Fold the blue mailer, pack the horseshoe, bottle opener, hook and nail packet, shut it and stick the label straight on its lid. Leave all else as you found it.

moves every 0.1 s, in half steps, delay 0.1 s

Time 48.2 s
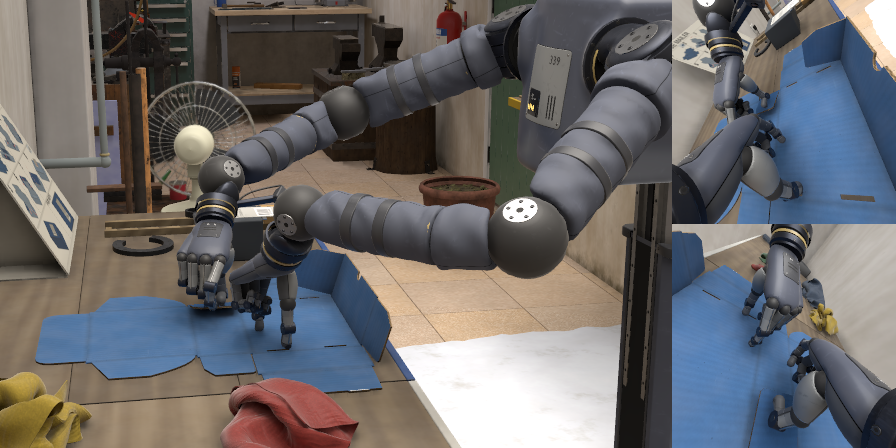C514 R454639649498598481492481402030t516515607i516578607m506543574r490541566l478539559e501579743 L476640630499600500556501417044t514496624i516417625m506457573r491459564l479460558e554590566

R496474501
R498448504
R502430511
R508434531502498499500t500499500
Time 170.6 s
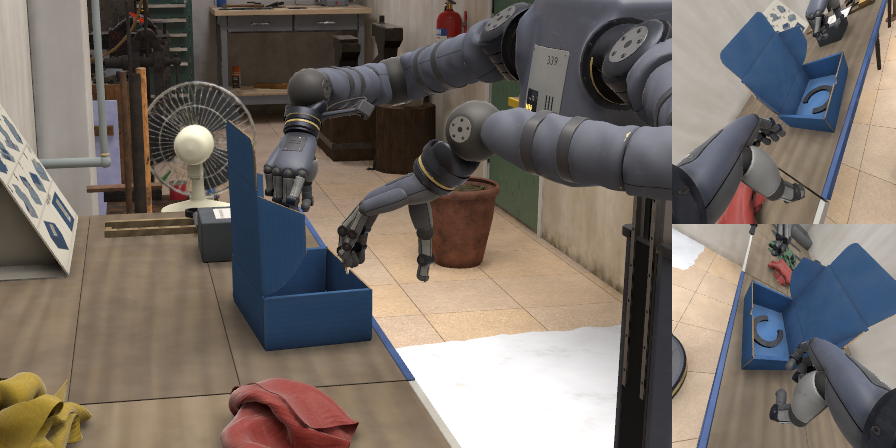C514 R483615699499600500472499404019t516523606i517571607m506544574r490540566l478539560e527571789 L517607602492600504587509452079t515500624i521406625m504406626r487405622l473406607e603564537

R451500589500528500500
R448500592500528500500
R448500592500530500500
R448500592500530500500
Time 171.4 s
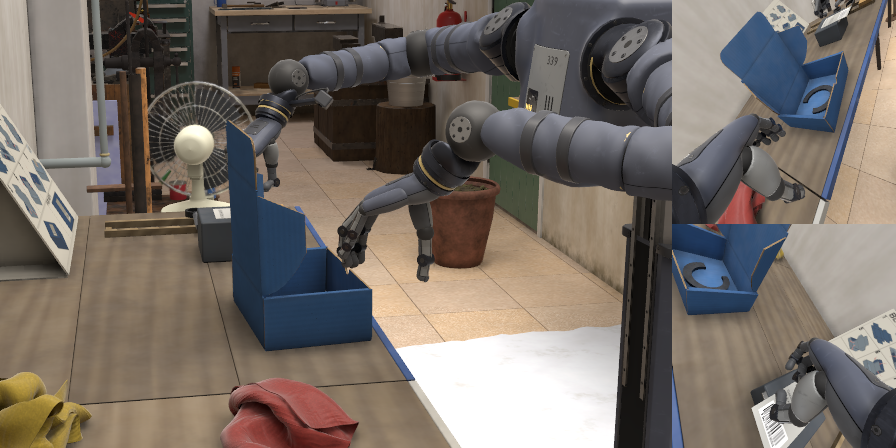C514 R462615738500600499434500425019t516523606i517571607m506544574r490540566l478539560e541559801 L517607602492600504587509452079t515500624i521406625m504406626r487405622l473406607e603564537

R450502588501528502500
R450504585500528500500
R449508583500528500500
R446512586501530502500e490502495
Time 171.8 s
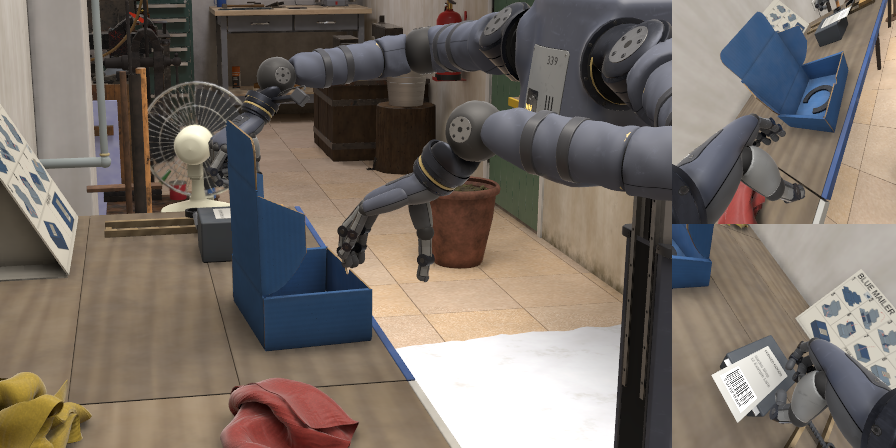C514 R452616757500600499420500441019t516523606i517571607m506544574r490540566l478539560e543557802 L517607602492600504587509452079t515500624i521406625m504406626r487405622l473406607e603564537

R444516589501530502500
R442518590501532502500
R443526588502532499500
R442528586502530499500
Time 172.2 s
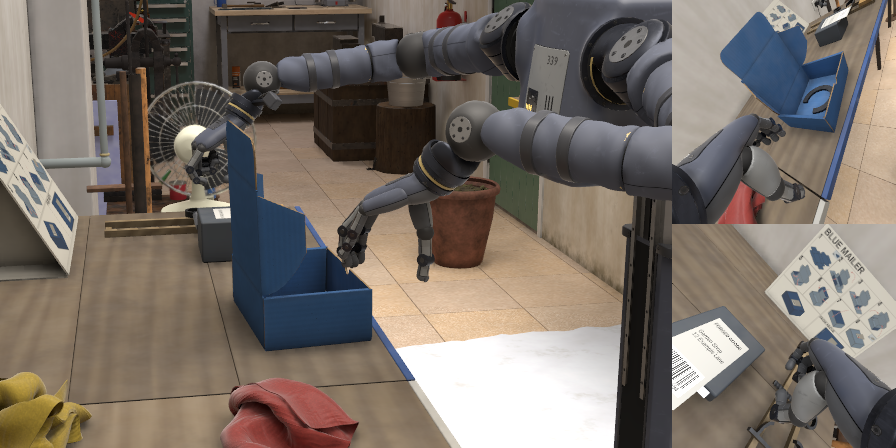C514 R440619776500600500408500461019t516523606i517571607m506544574r490540566l478539560e539560800 L517607602492600504587509452079t515500624i521406625m504406626r487405622l473406607e603564537

R444528579501528502500
R453524567501524502500
R465518549501518502500
R481510526503510501500
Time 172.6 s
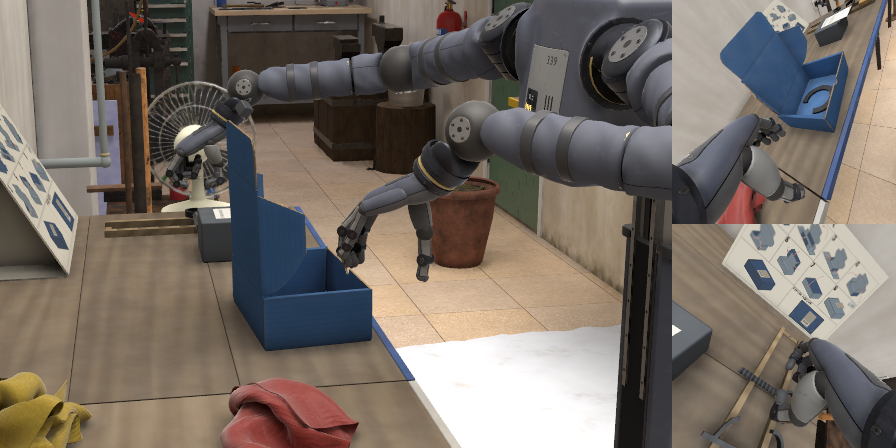C514 R429625792500600499402500479019t516523606i517571607m506544574r490540566l478539560e531566794 L517607602492600504587509452079t515500624i521406625m504406626r487405622l473406607e603564537

hold
hold
hold
R504516499
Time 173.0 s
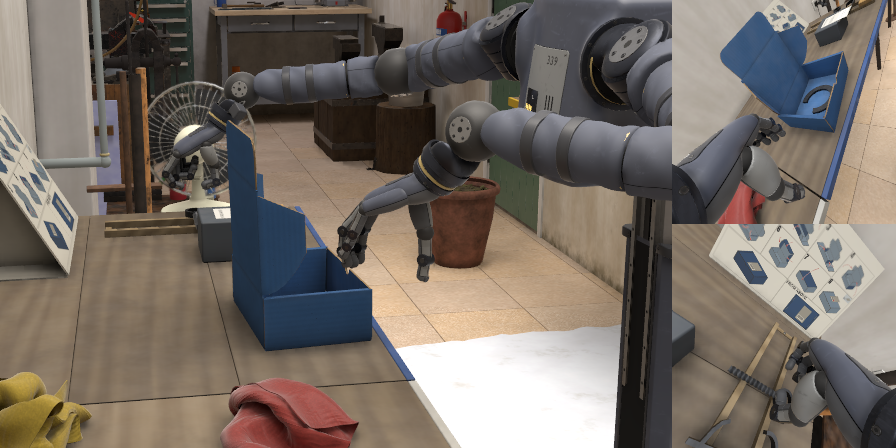C514 R428625794500600500402500482019t516523606i517571607m506544574r490540566l478539560e529567792 L517607602492600504587509452079t515500624i521406625m504406626r487405622l473406607e603564537

R506534498
R508548497
R506554498
R503550498
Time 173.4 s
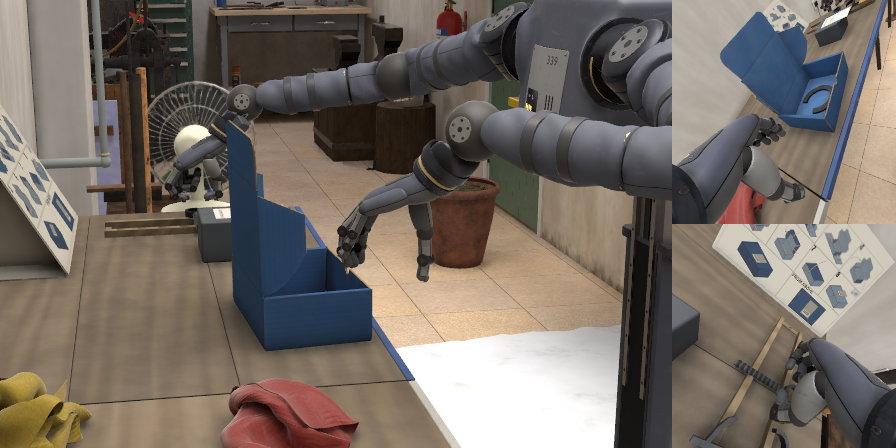C514 R429633794500600500402500482019t516523606i517571607m506544574r490540566l478539560e529569792 L517607602492600504587509452079t515500624i521406625m504406626r487405622l473406607e603564537

R502538499
R500526500
R500520500
R500510500
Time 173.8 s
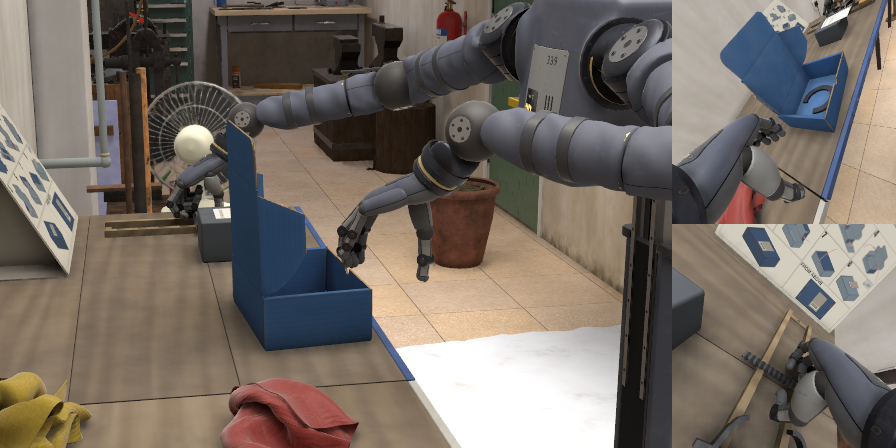C514 R429640794500600500402500481019t516523606i517571607m506544574r490540566l478539560e529573790 L517607602492600504587509452079t515500624i521406625m504406626r487405622l473406607e603564537

hold
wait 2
R500500500
Rt501503500i501496500
Rt501504500i501495500
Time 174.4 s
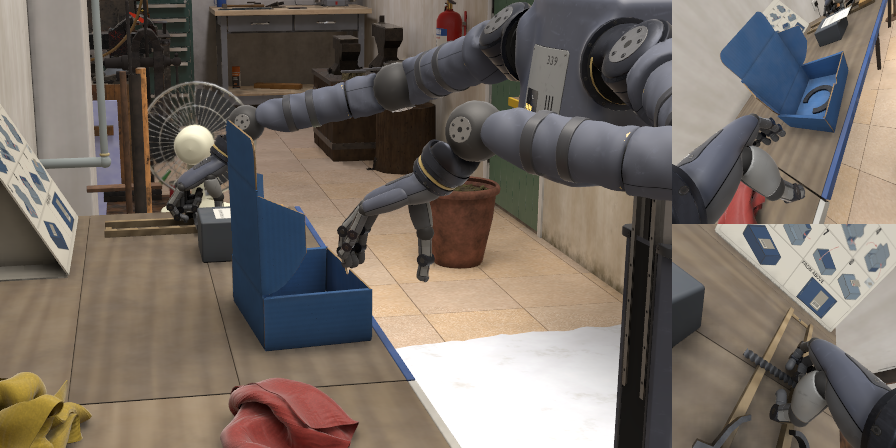C514 R429642794500600500402500482019t516523606i517571607m506544574r490540566l478539560e528574789 L517607602492600504587509452079t515500624i521406625m504406626r487405622l473406607e603564537

R500500500
Rt500503500i500495500
Rt500502500i500495500
Rt500502500
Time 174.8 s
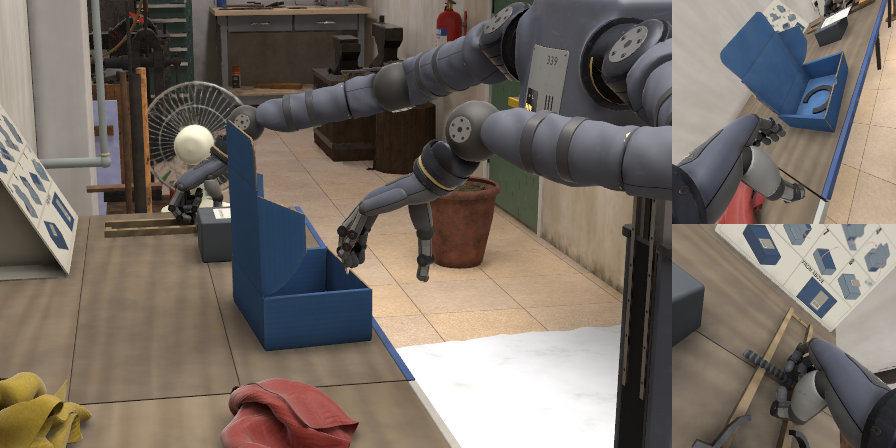C514 R429642794500600500402500482011t517528606i518564608m506544574r490540566l478539560e528574789 L517607602492600504587509452079t515500624i521406625m504406626r487405622l473406607e603564537

Rt500503500i500495500
Rt500503500i500495500
Rt500504500
Rt500504500i500499500
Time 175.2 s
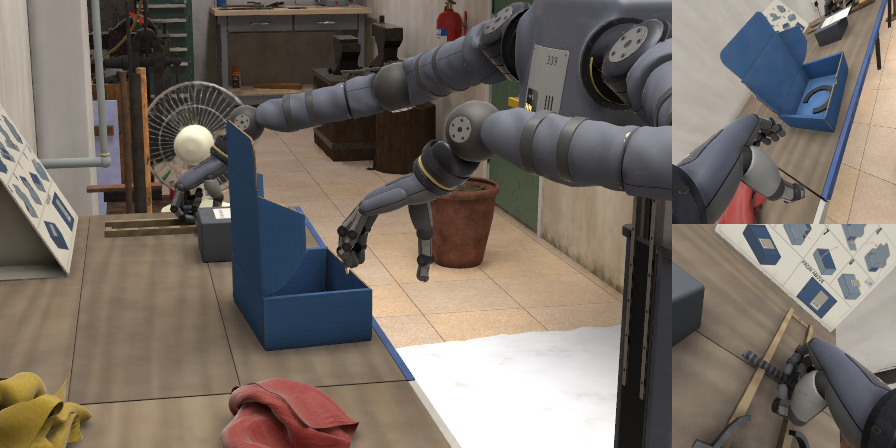C514 R429642794500600500402500482005t517531606i518559608m506544574r490540566l478539560e528574789 L517607602492600504587509452079t515500624i521406625m504406626r487405622l473406607e603564537

Ri500501500
Rt500499500i500499500
Rt501509495i502488494m500500499r500500498l501500499
Rt503520487i505479486m500500497r500500497l501500497
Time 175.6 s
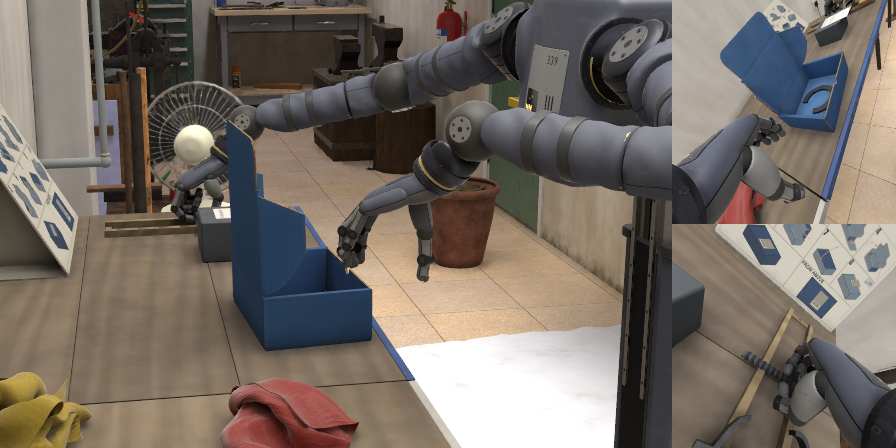C514 R429642794500600500402500482003t517533606i518559608m506544574r490540566l478539560e528574789 L517607602492600504587509452079t515500624i521406625m504406626r487405622l473406607e603564537

Rt504527480i506475479
Rt505526482i506477481m500500497r500500497l501500497
Rt504526482i506475480m500500497r500500497l501501498
Rm500500497l501501498
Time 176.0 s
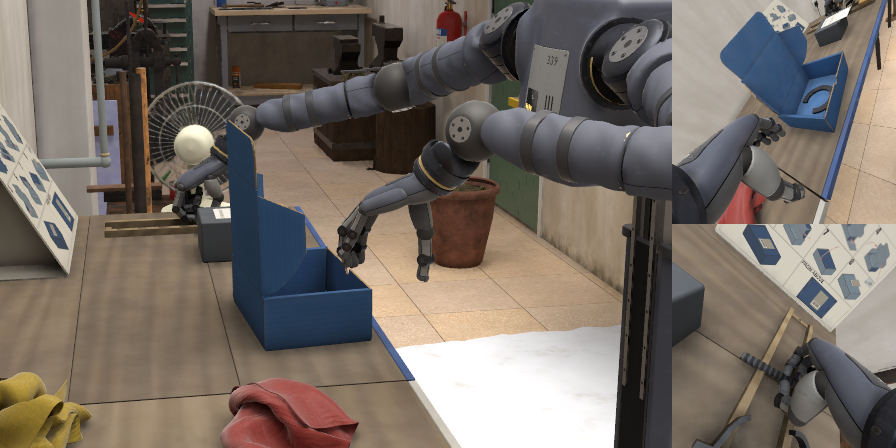C514 R429642794500600500402500482000t517537604i519556607m506544570r490540562l479539556e528574789 L517607602492600504587509452079t515500624i521406625m504406626r487405622l473406607e603564537

Rm500500497r500500497l500500498
Rm500500497l500500498
hold
R500496500i506474478m500500497r500501498l500501498
